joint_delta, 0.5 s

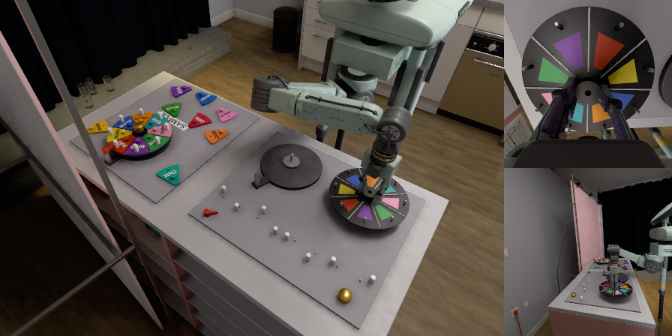R joints 30 107 -71 123 115 -95 102, 521 220 83, 0 1 -100, -8 -100 -1, 38. Torso joints 600. Base. Camera 1235 345 855, -54 -43 -72, -61 79 -1

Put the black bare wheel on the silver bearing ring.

R708477607564565432336490
